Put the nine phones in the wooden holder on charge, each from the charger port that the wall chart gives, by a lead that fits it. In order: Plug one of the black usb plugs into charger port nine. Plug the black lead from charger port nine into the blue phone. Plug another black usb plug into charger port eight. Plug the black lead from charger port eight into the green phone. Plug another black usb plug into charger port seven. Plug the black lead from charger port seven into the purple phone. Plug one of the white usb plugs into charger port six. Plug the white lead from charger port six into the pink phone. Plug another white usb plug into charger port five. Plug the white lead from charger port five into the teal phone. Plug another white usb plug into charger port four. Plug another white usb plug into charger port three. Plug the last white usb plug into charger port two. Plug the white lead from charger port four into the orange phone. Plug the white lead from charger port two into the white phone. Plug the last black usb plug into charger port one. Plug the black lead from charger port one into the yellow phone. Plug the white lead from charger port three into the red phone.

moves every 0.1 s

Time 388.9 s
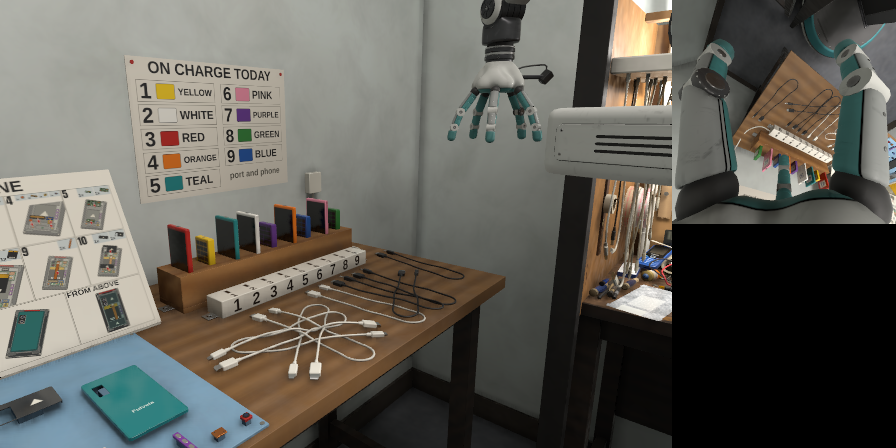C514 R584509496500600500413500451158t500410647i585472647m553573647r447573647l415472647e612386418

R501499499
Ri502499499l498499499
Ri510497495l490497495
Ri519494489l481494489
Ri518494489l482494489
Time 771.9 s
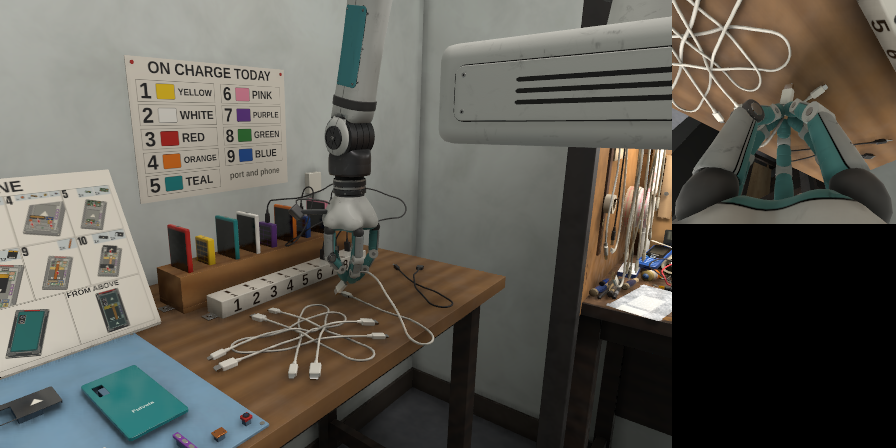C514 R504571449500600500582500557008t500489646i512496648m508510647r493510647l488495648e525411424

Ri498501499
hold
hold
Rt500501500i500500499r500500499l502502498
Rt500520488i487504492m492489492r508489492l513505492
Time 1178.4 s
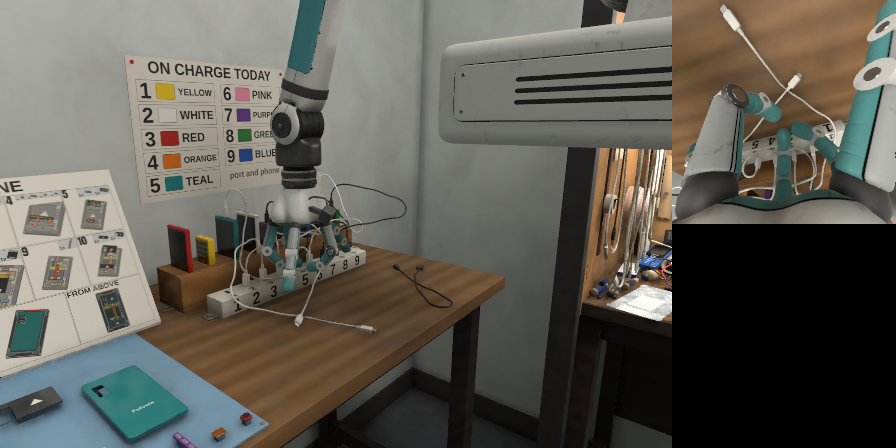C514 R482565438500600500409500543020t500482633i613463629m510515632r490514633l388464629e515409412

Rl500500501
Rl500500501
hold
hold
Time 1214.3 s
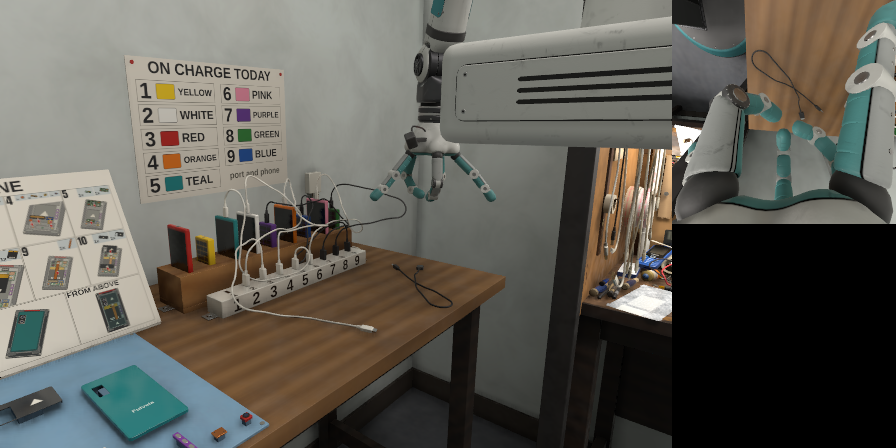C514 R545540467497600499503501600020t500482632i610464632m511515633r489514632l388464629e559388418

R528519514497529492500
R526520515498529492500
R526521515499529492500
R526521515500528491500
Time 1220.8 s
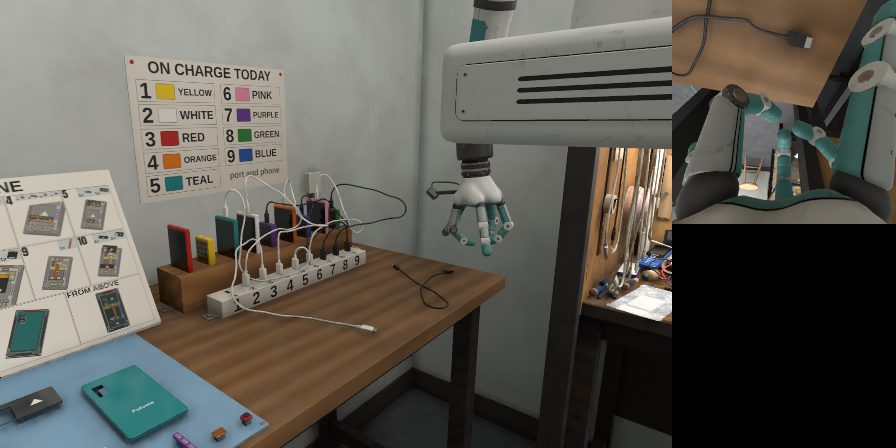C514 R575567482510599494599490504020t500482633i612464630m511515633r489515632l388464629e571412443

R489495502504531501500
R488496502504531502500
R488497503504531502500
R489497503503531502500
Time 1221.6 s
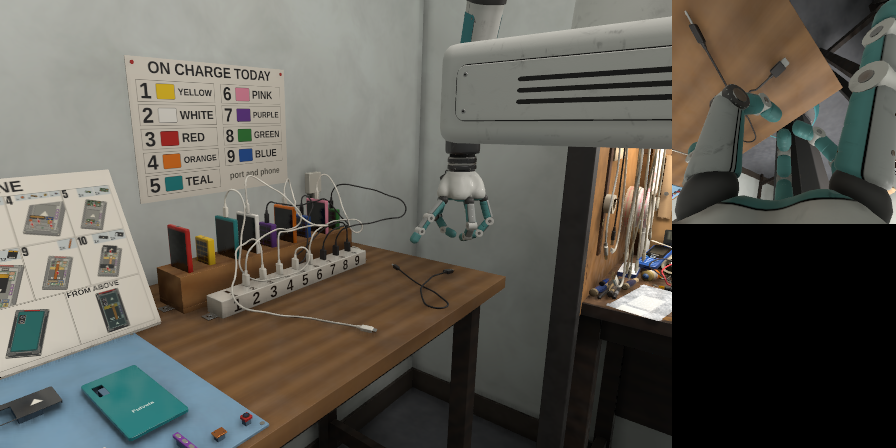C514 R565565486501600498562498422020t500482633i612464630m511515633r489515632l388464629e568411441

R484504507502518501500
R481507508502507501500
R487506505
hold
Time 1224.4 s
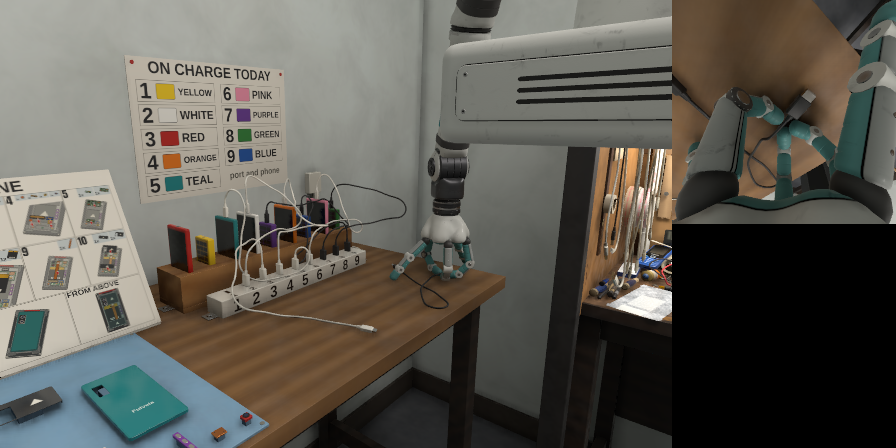C514 R558589489500600500550500414012t500486632i611464631m508511632r492511632l388464629e563431451

Rt500504501m497497501r502496501
Rt500504501m497497501r502496501
Rt500505500m497496500r503496500
Rt500505500m497496500r504496500
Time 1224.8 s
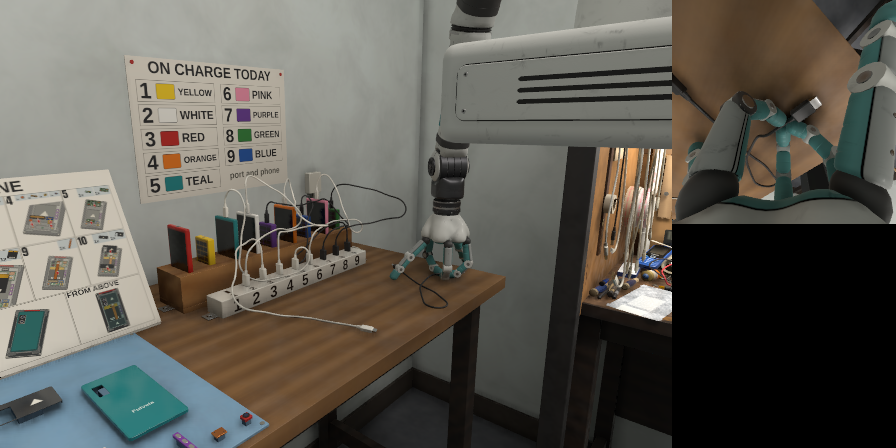C514 R558588489500600500550500414004t500491633i611464631m506508633r493507633l388464629e563431451

Rt500505500r505495501
Rt500501499m499500499r505495501
Rt500507494i501500499m495494494r505495494l501500502
Rt500514488i498500501m491489489r508490489l503501503
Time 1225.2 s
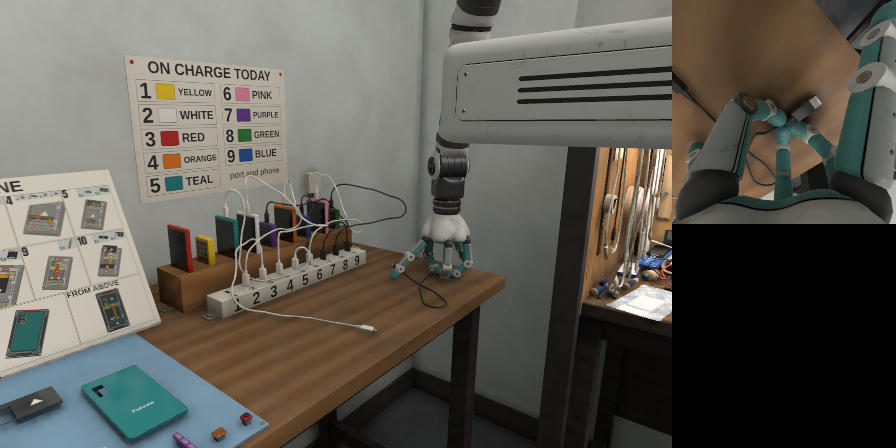C514 R558588489500600500550500414002t500491633i610465632m506508633r495505634l388464629e563431451

Rt500519483i495501504m488485485r511487484l506502505
Ri494502505r511487486l506502505
Rt500517485i495502504m490487487r510487487l506502505
Ri497501502l506502505
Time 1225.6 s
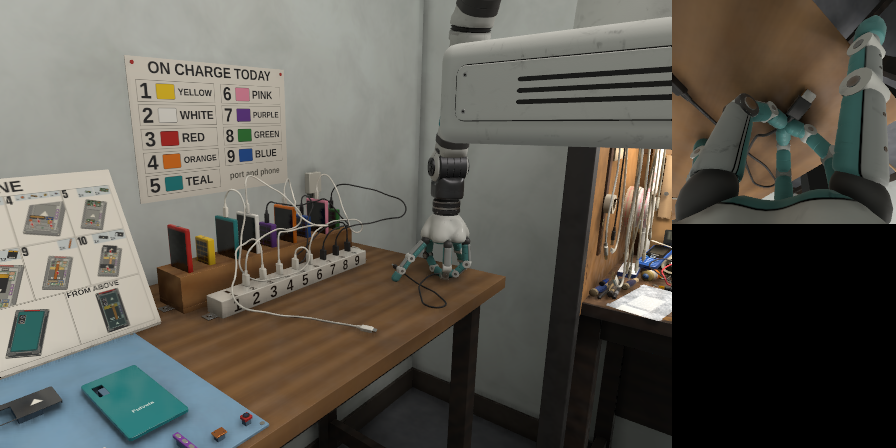C514 R558588489500600500550500414000t500493632i601467639m505505632r495506632l393465634e563431451

Rl506502505
Rl506502505
Ri501500500l506502505
R501497498
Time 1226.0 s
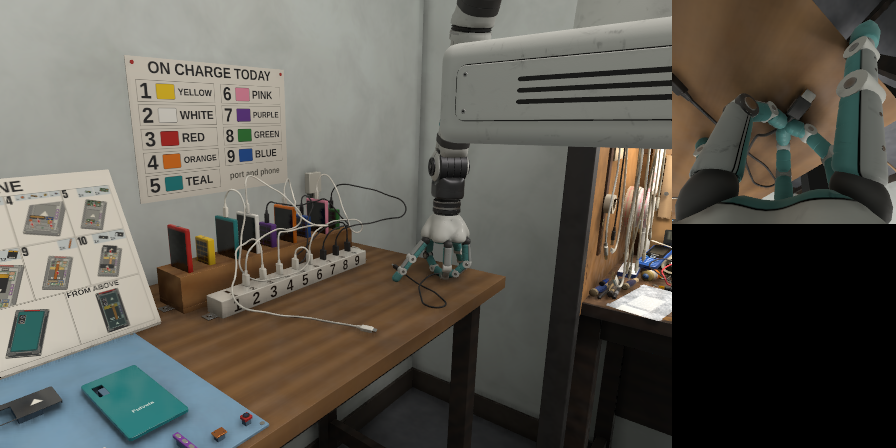C514 R558588489499600500550500414000t500493632i600468640m505505632r495506633l394466635e563431451

R501491498
R500482499t500515487i499500500m491489489r510488488l506502504
R500472499t500512490i497501502m493492492r508491491l504501503
R500466499t500508494i496501503m495495495r506494494l504501502
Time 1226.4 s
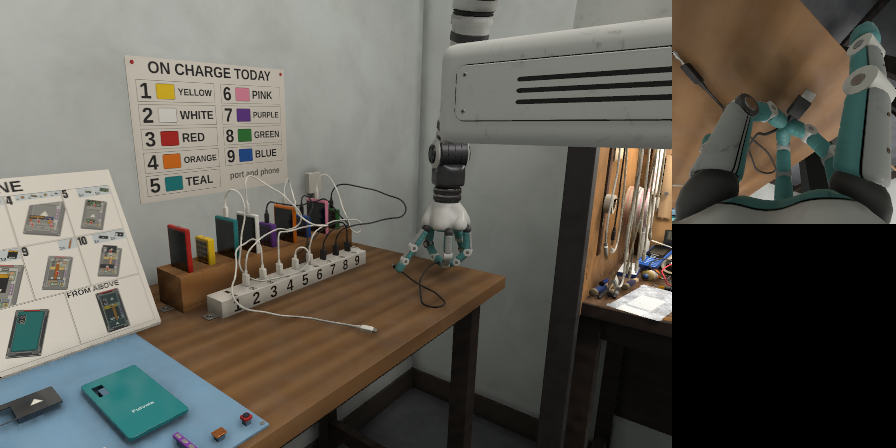C514 R558580489500600500550500414000t500493633i598468641m505505632r495506633l400468640e564425448

R501465499i495501503l504501502
R500473499i499500501l502500501
R500486499i502499499m494494494l503501502
R500496499i502500499l504501502
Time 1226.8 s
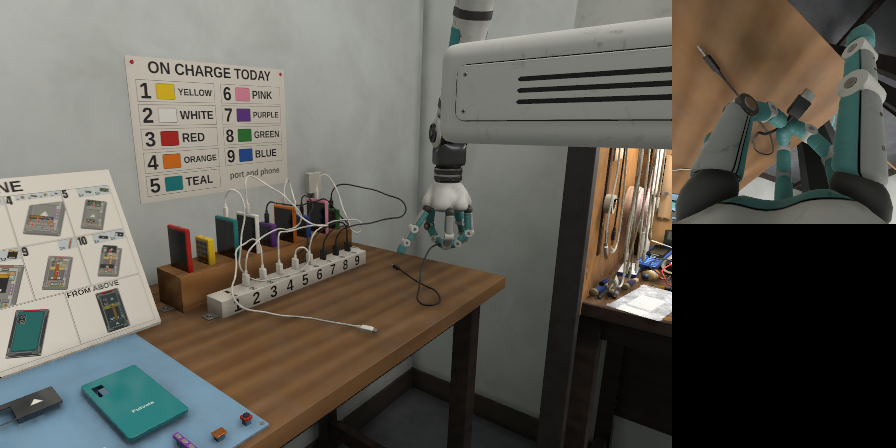C514 R558571489500600500550500414000t500493633i598468642m506506633r495506633l404469642e564416444

Ri503499498l503501501
hold
Rl502501501
Ri501500499r496507506l503501501
Ri503499498r494510507l515505506
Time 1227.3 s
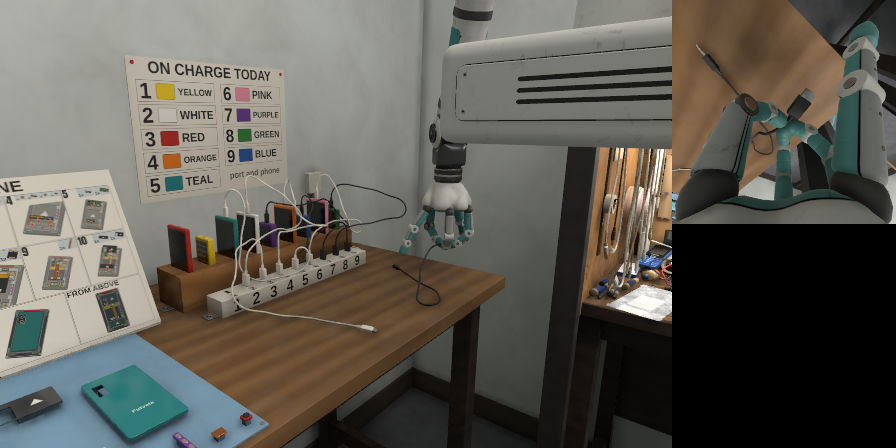C514 R558571489500600500550500414001t500493633i598468641m506506633r494508634l409470644e564416444

Rl515505506
Ri505498497r495507505l515505505
Ri502499498m496493495r497504504l515505504
Rr497503504l515505503
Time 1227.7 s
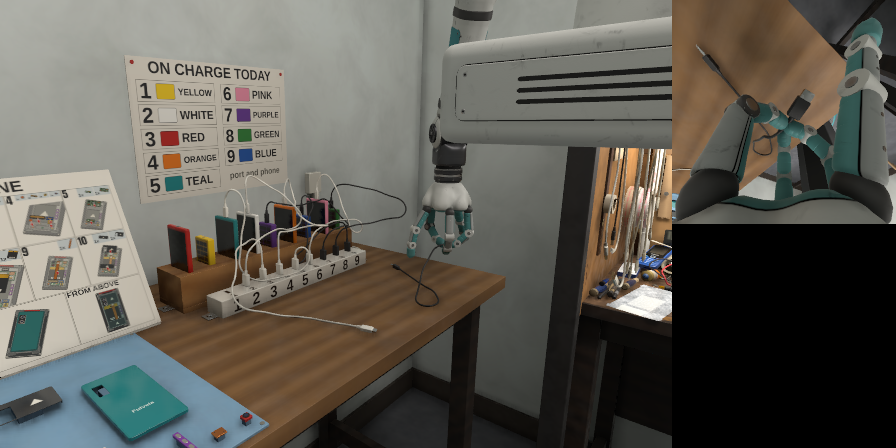C514 R558571489500600500550500414007t500495632i600467640m504507632r488517642l428476651e564417444

Ri502500499m497494496r498503504l515505503
Ri504499497r498503503l514505502
Rr498503503l513504502
hold
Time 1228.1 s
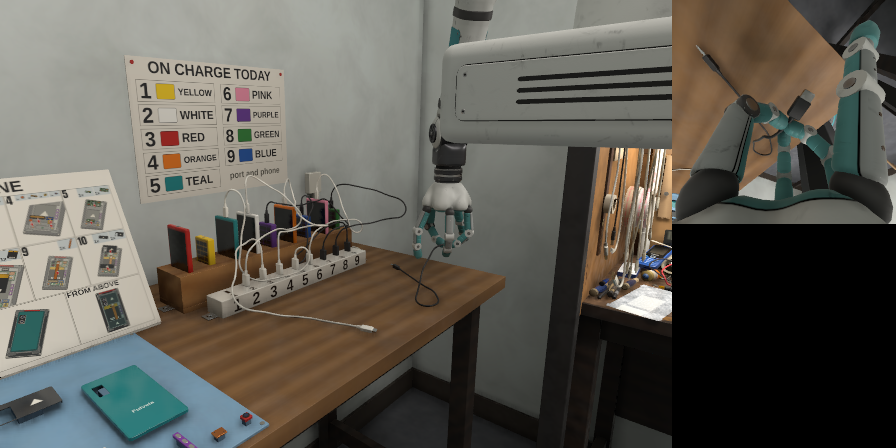C514 R558571489500600500550500414009t500495632i599468640m504507632r485520646l442481653e564417444

hold
hold
hold
hold
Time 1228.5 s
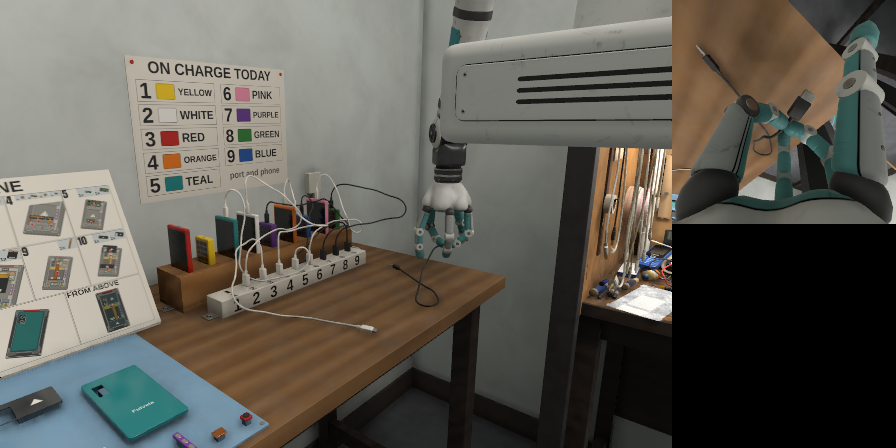C514 R558571489500600500550500414010t500495632i599468641m504507632r485521647l447483654e564417444

Rr504495500l512504500
hold
Rr504495500l512504500
Rr504495500l511504500
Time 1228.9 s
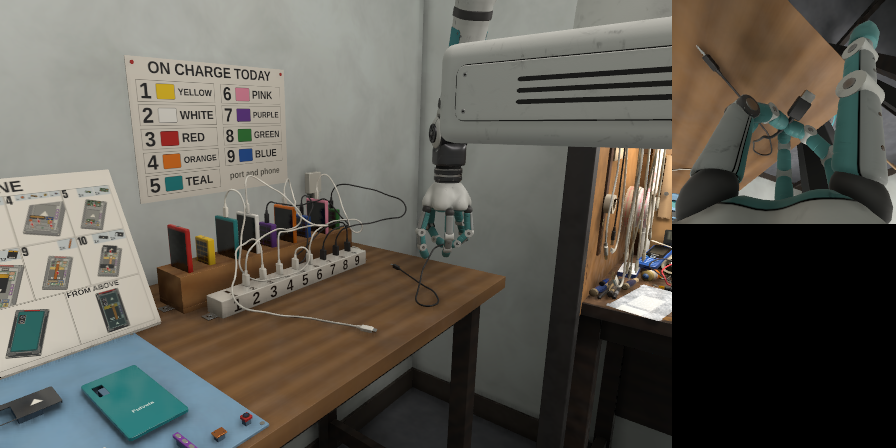C514 R558571489500600500550500414006t500495632i599468641m504507632r488517647l459486654e564417444

Rr504494500l511504499
Rl511504499
Rr504494500l511504498
Rl511504498
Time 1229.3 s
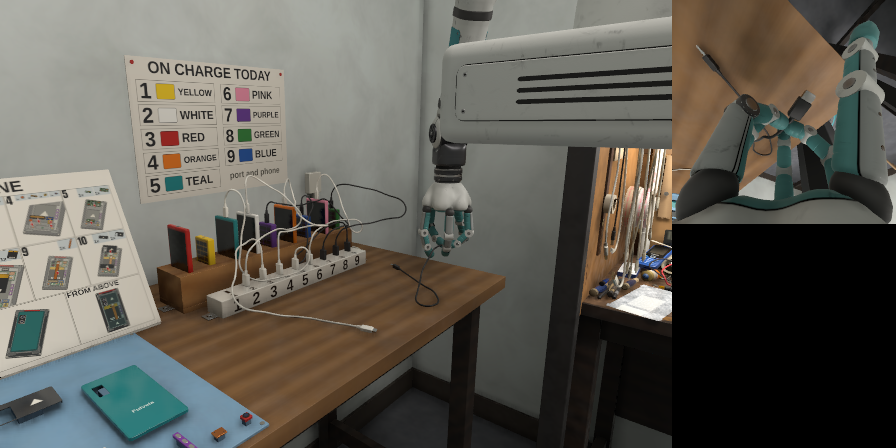C514 R558571489500600500550500414002t500495632i599468641m504507632r492511647l471491653e564417444

Rl511503498
Rl510503498
Rr501499499l511503497
Rl511504496
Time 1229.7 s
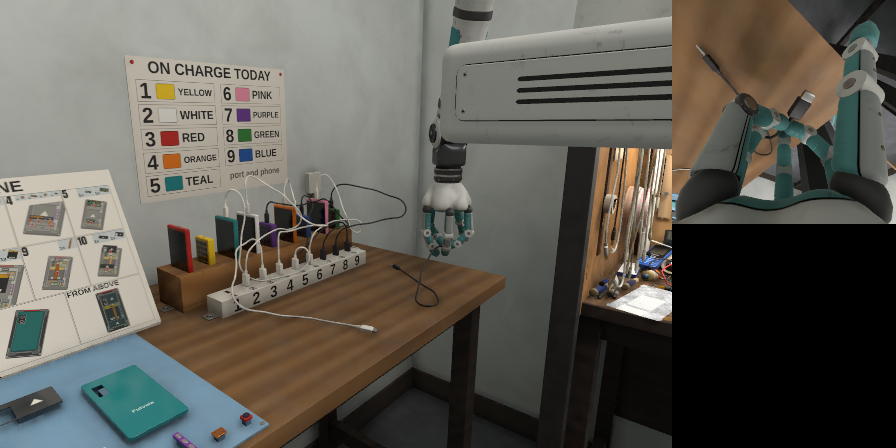C514 R558571489500600500550500414000t500496632i599468641m504507633r494509647l481494651e564417444

Rt500505500i505498496m506508505r499501499l503501497
Rt500507503i504499497m506509506r499501500l506502497
Rt500508502i495502504m507510507
Rt500507501i486505508m508510506
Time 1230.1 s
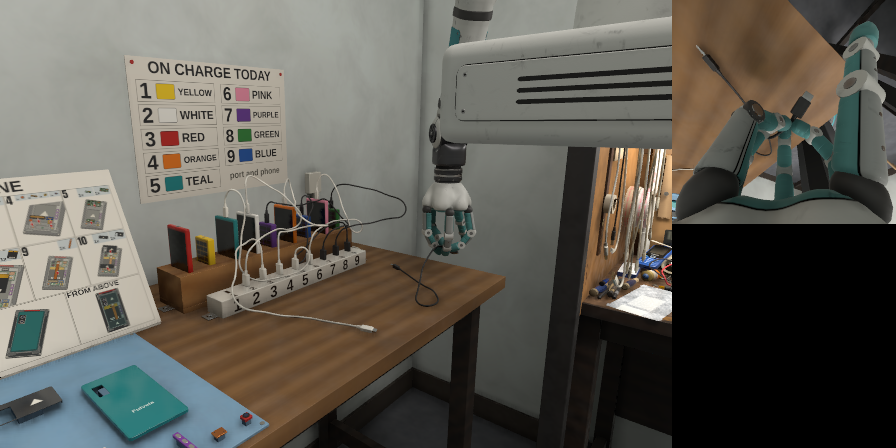C514 R558571489500600500550500414006t500501635i597469642m509517639r493511647l489496647e564417444

Rt500494508i486505508m506505505
Rt500488510i485505507m499493500
Rt500486510i485505506m500492501
Rt500495502i485505505m497494501
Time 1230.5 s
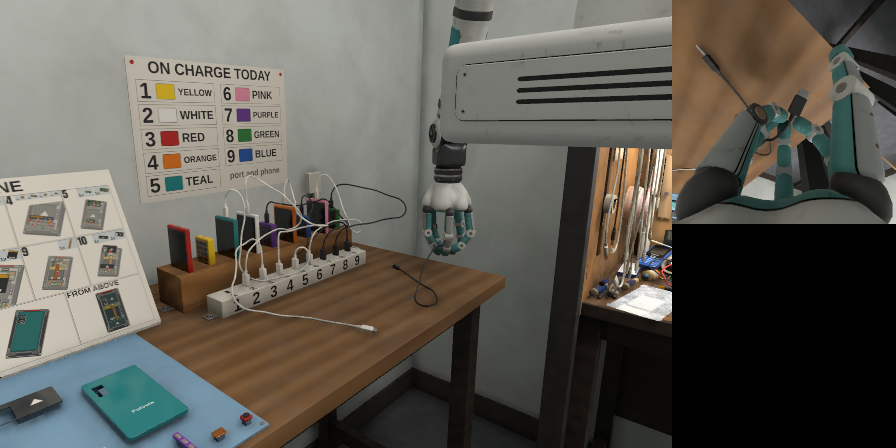C514 R558571489500600500550500414010t500492644i579475651m512514642r493510647l488495648e564417444

Rt500498499i484505504m495495500
Rt500499499i484505504m495496500
Rt500500499i484505503m495495500
Rt500495504i484505502m496495500
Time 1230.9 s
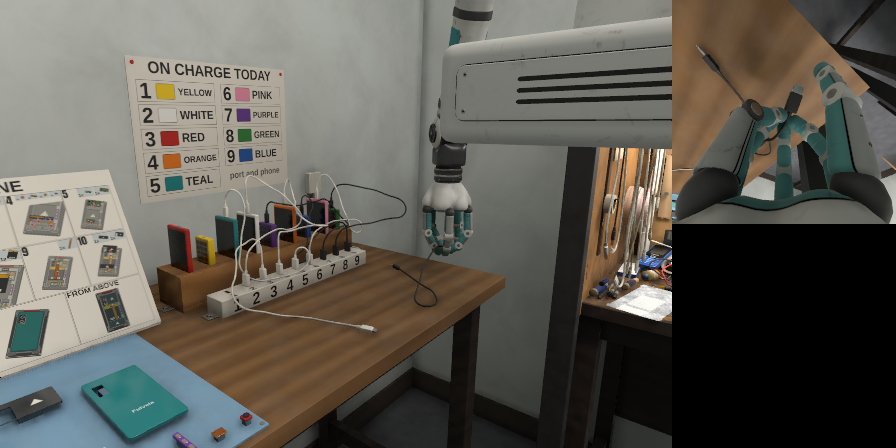C514 R558571489500600500550500414006t500493642i561481655m507510643r493510647l488496648e564417444

Rt500495504i484505501
Ri484505500m496495500
Ri484505499
Ri484505498m500501502
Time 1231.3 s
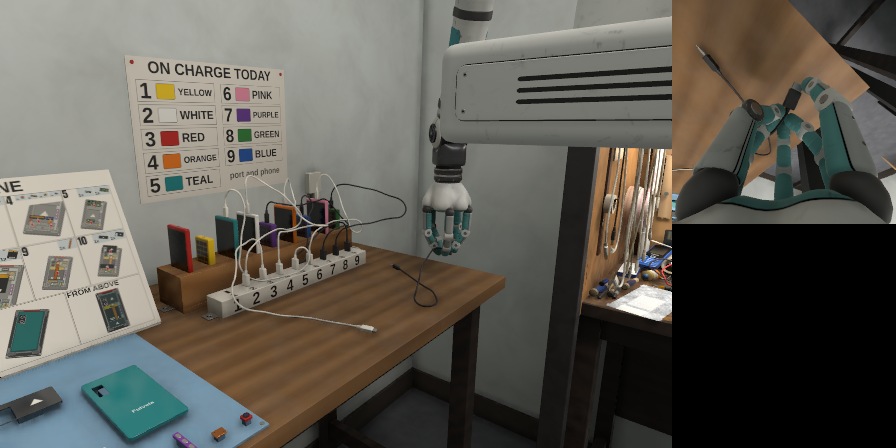C514 R558571489500600500550500414006t500488646i542487655m505506644r492510647l488496648e564417444

Ri484505498m502503503
Ri485505497
Ri485505496
Ri485505495
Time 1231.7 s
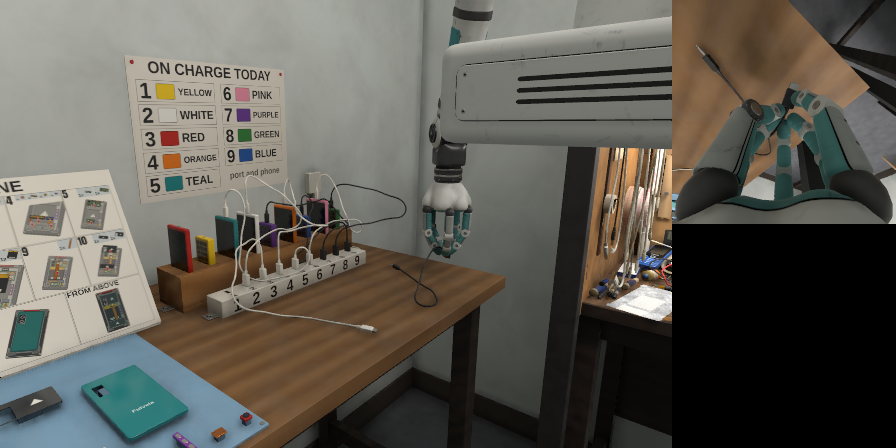C514 R558571489500600500550500414008t500488646i524492652m507509647r492510647l488496648e564417444

Ri487504495m500501500
Ri488504496
Ri491503497
hold
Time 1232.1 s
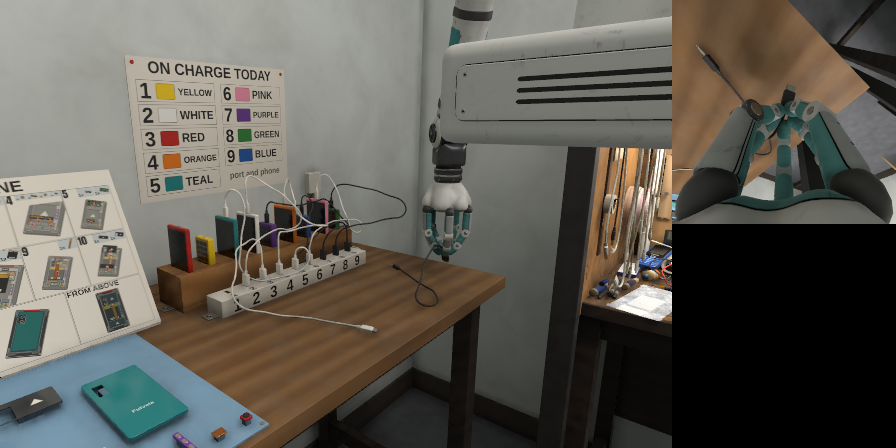C514 R558571489500600500550500414009t500488646i512496648m507510647r492510647l488496648e564417444

hold
hold
hold
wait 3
Rt500516492i488504493m492489492r508489492l512504493
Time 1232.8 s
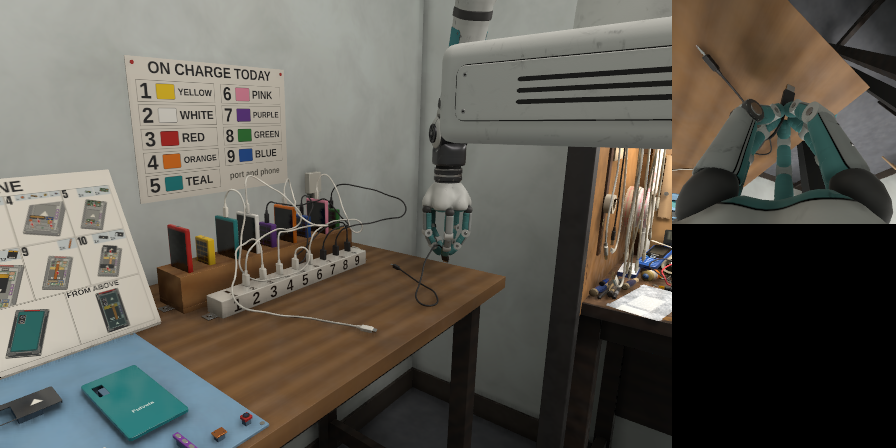C514 R558571489500600500550500414009t500488646i512496648m507510647r492510647l488496648e564417444

Rt500520488i487504492l513505492
Ri487504492m492489492r508489492l513504492
Ri488504492m493489492r508489492l514503492
Rm493489491
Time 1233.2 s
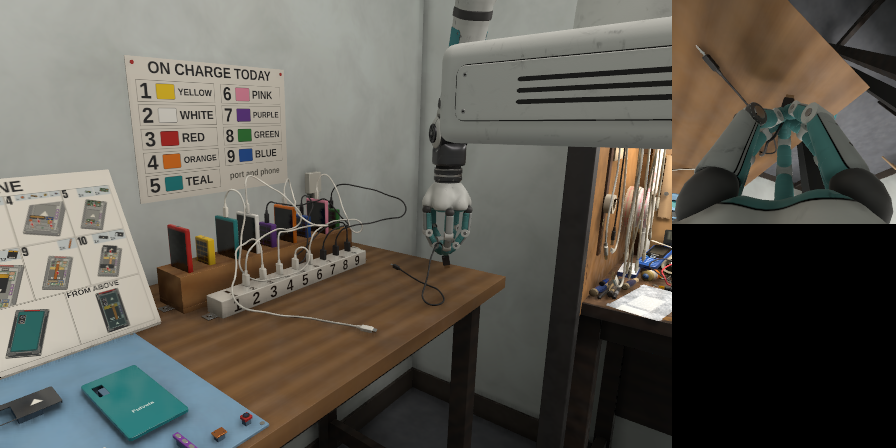C514 R558571489500600500550500414002t500494644i509497646m505508645r494509646l490499646e564417444

hold
hold
Rm493489491
hold
hold
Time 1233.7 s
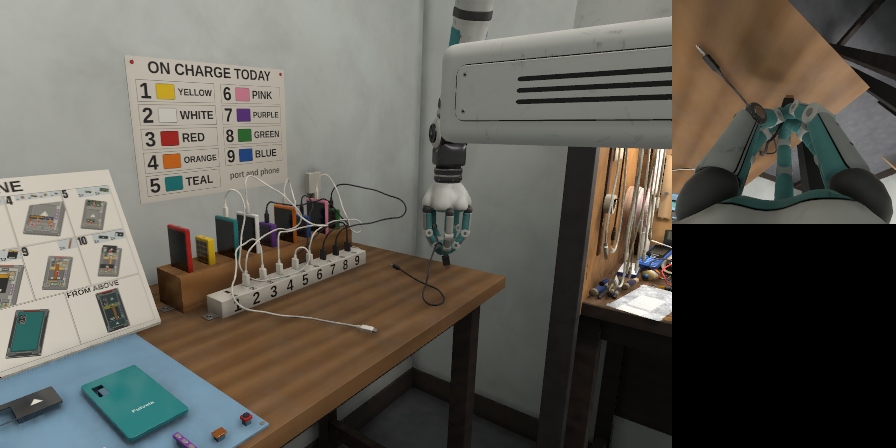C514 R558571489500600500550500414001t500494644i510497647m504507644r494509646l490499646e564417444

Ri506497501l514503492
hold
Ri506497500
Ri506498500m492490491
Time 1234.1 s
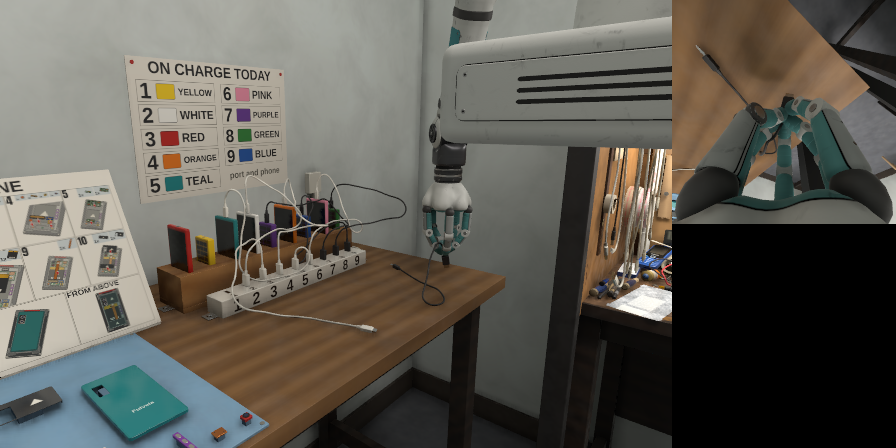C514 R558571489500600500550500414000t500494644i516495647m504505643r494509646l490499646e564417444

Ri506498500
Ri506498500
Ri506498500
Ri506498499m492490491
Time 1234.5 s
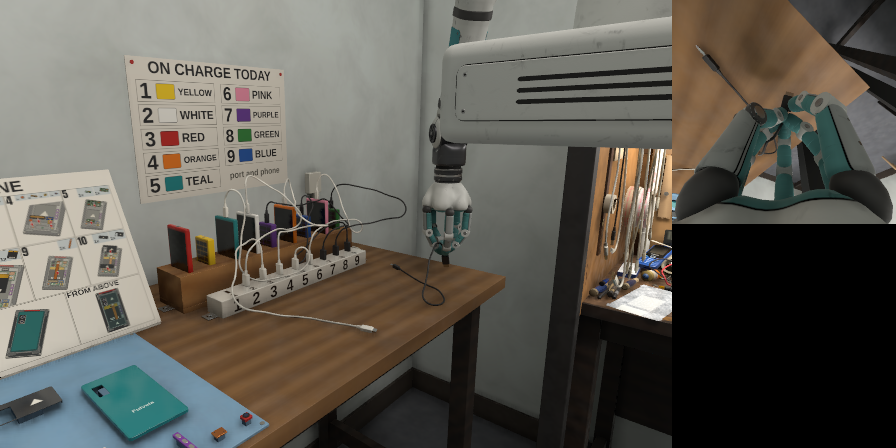C514 R558571489500600500550500414000t500494644i522493647m504505643r494509646l490499646e564417444

Ri506498499
Ri506498499
Ri507498500
Ri508497500
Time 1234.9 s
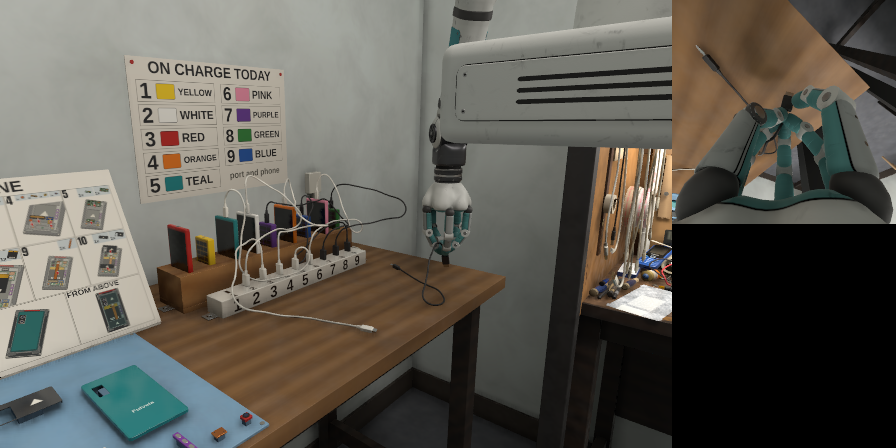C514 R558571489500600500550500414000t500494644i528491646m504505643r494509646l490499646e564417444

Ri509497501
Ri509497501
Ri510497501
Ri510497500
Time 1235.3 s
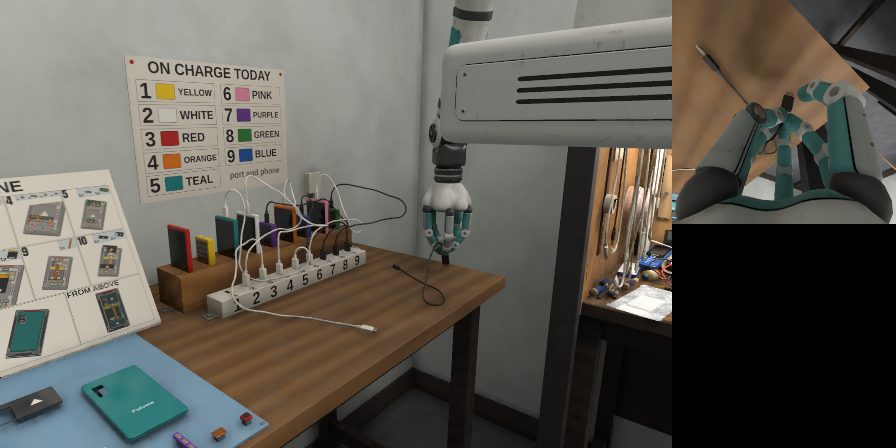C514 R558571489500600500550500414000t500494644i538487647m504505643r494509646l490499646e564417444

Ri509497500
R500498498i507498500
R492492486
R484485472501499500500
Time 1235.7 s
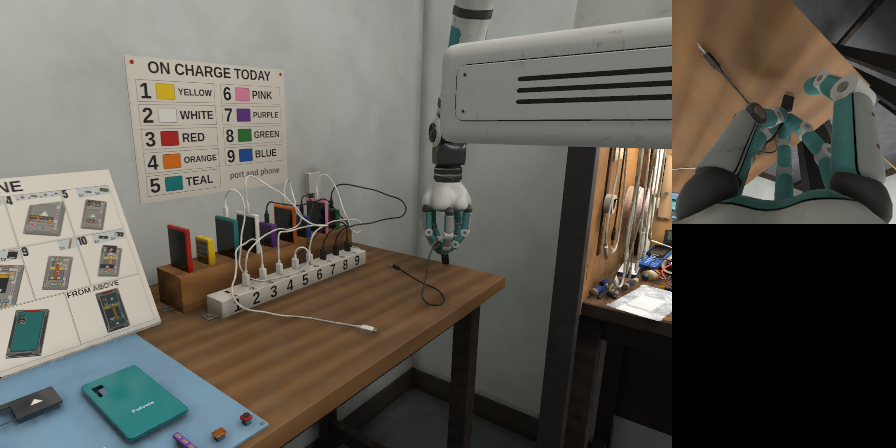C514 R557570487500600499550500413000t500494644i547485647m504505643r494509646l490499646e563415443

R479482466499489499500
R479483467497478498500
R478486470496472497500
R477488472496470498500
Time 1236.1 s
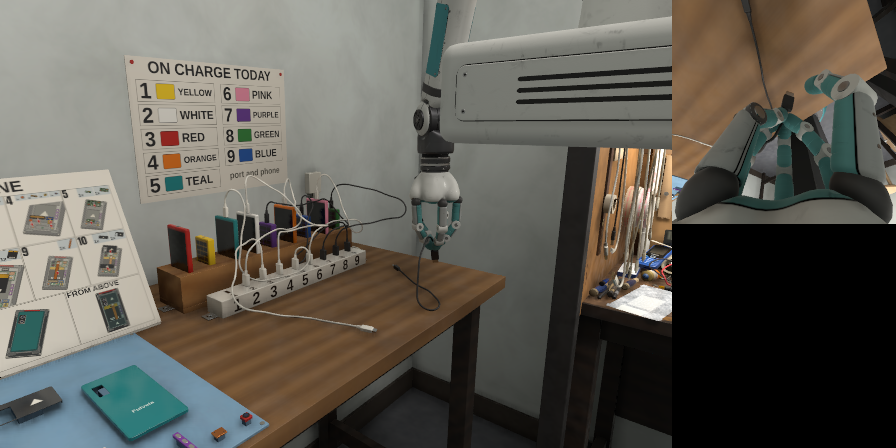C514 R548563473503600497571496430000t500494644i548485647m504505643r494509646l490499646e556406436

R475491474496470498500
R474493475497470498500
R472495477497470498500
R472496478497470498500
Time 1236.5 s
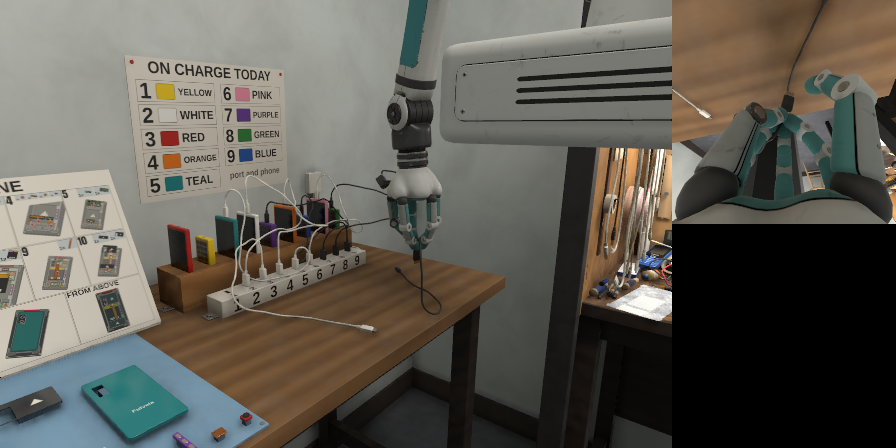C514 R536560463508600495594491469000t500494644i548485647m504505643r494509646l490499647e546403431

R472496479498470498500
R473496479498470498500
R473496479498471497500
R473497480498471497500
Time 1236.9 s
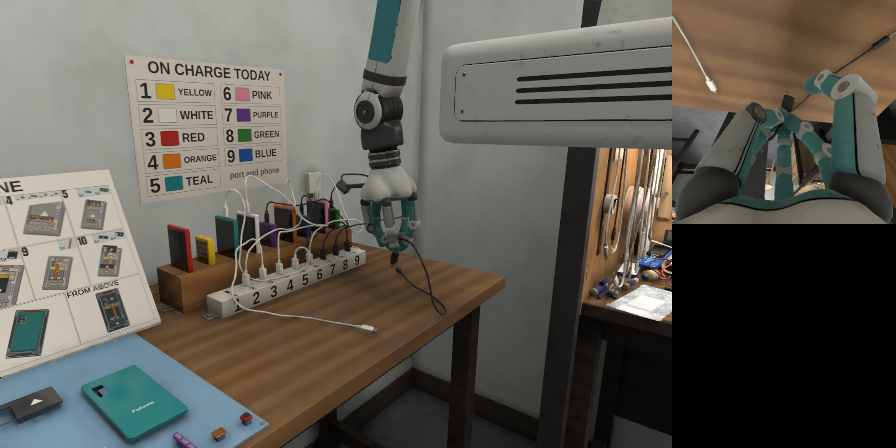C514 R524559454514599497598486513000t500494644i548485647m504505643r494509646l490499647e536402424

R472497480498470497500
R472497480498470498500
R471497481499471498500
R471498483499471497500
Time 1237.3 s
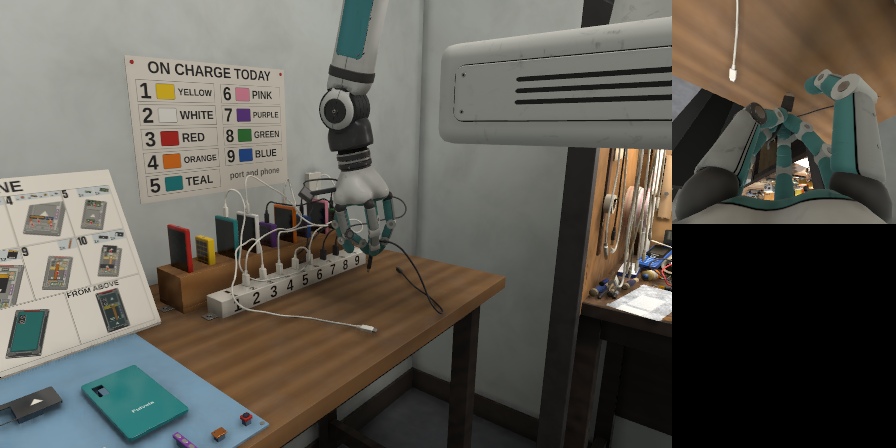C514 R512558446519598502582483554000t500494644i548485647m504505643r493509646l490499647e527402416

R469498485500470497500
R468499486500470497500
R466499487500470498500
R465500488501471497500
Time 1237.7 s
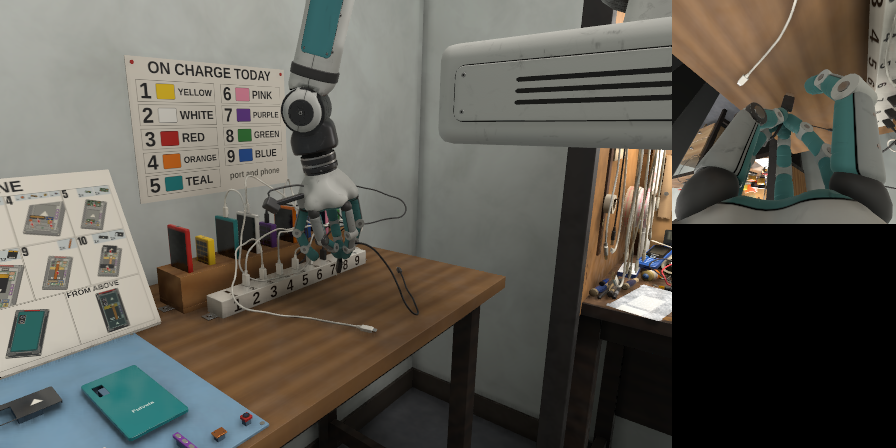C514 R497557440520597511550480584000t500494644i548485647m504505643r493509646l490498647e518403408

R464499489502471497500
R463500489502471497500
R460500489501474496500
R456500490501479496500
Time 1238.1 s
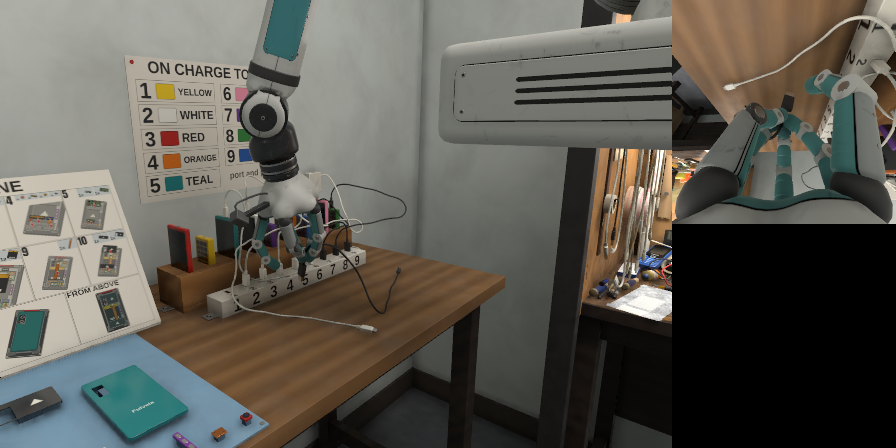C514 R480558436519596522510476597000t500494644i548485647m504505643r493509646l490498647e510407401

R451501495501487497500
R448502502500494497500
R454502507499498498500
R465502509498500500500r508489492
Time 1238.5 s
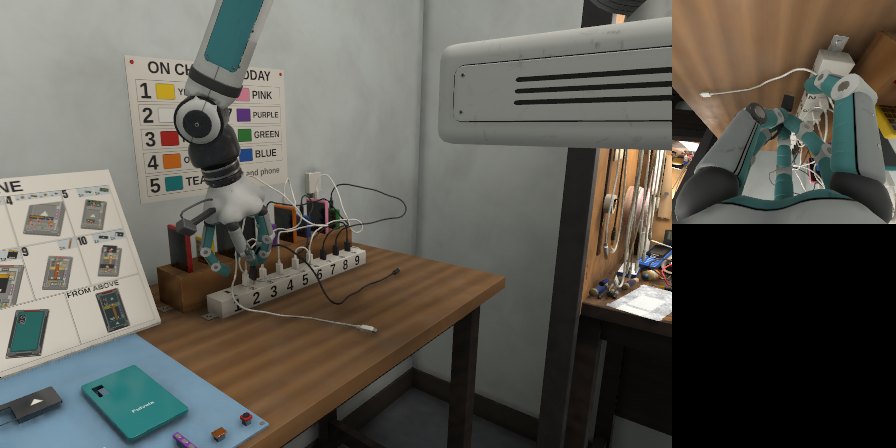C514 R459559436521595524496476597000t500495644i548485647m504505643r493509646l490498647e502417398

R481500507
hold
hold
hold
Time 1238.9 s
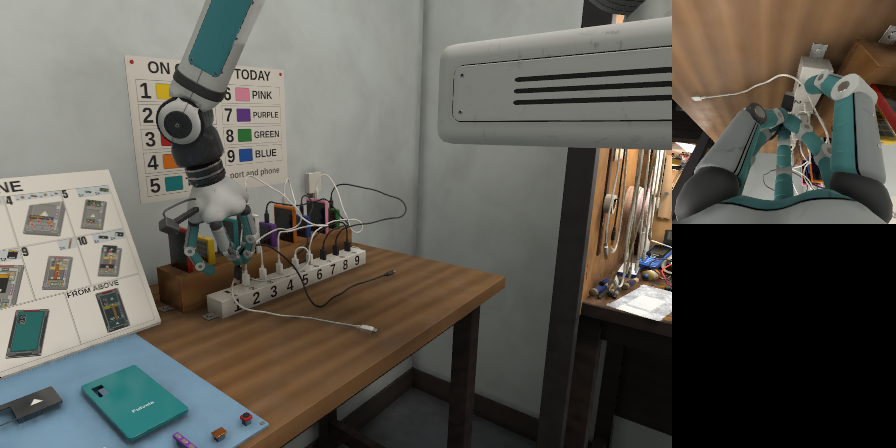C514 R454559438521595523497477597000t500495644i548485647m504505643r493509646l490498647e500420398

R501499500500500500500
hold
hold
hold
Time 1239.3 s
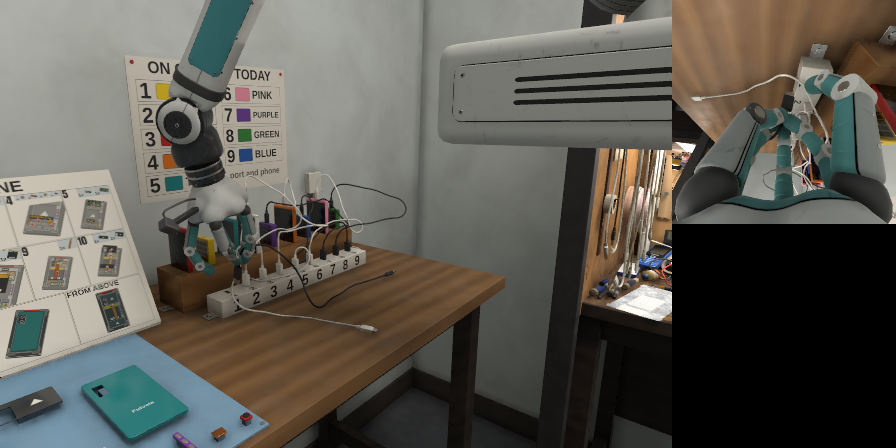C514 R454559438521595523497477597000t500495644i548485647m504505643r493509646l490498647e500420398

hold
hold
R502499501
hold
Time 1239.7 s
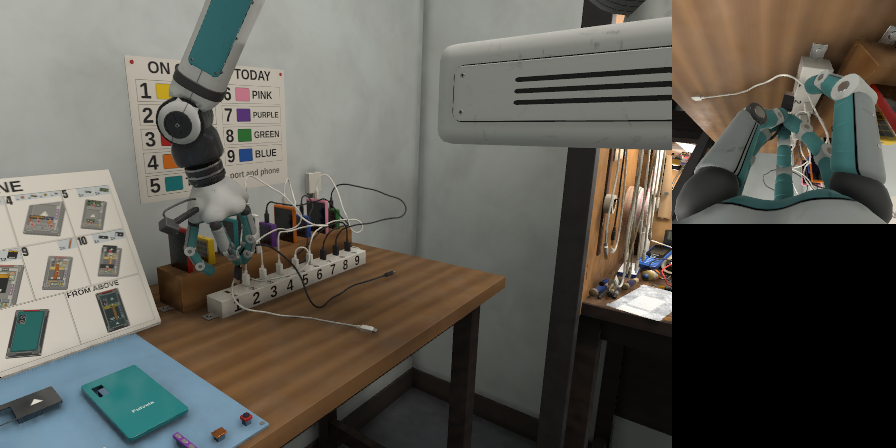C514 R454559438521595523497477597000t500495644i548485647m504505643r493509646l490498647e500420398

R502499501
hold
hold
hold
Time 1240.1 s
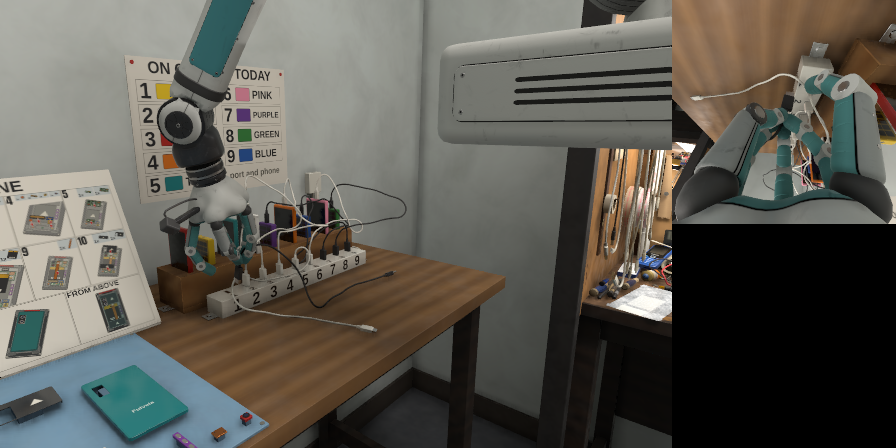C514 R454559439521595523497477597000t500495644i548485647m504505643r493509646l490498647e500420399

hold
hold
hold
hold
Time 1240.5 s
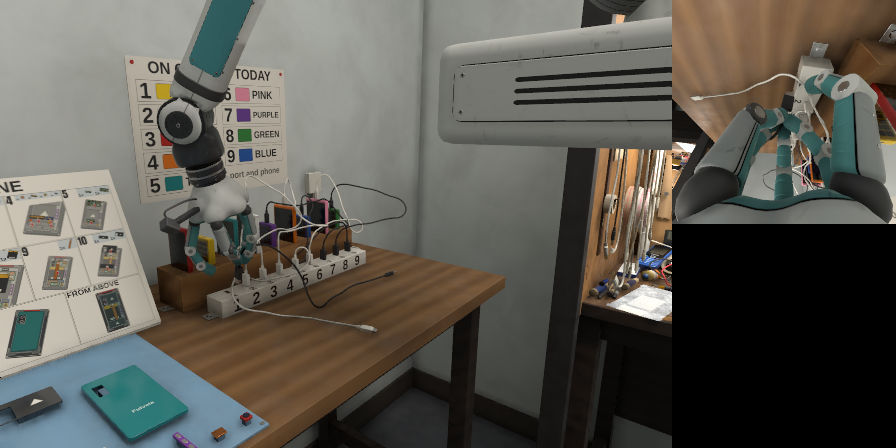C514 R454559439521595523497477597000t500495644i548485647m504505643r493509646l490498647e500420399

hold
hold
hold
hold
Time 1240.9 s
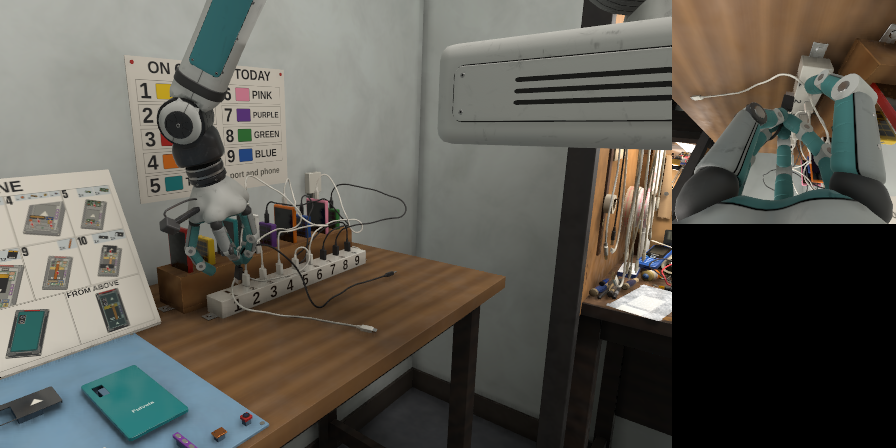C514 R454559439521595523497477597000t500495644i548485647m504505643r493509646l490498647e500420399

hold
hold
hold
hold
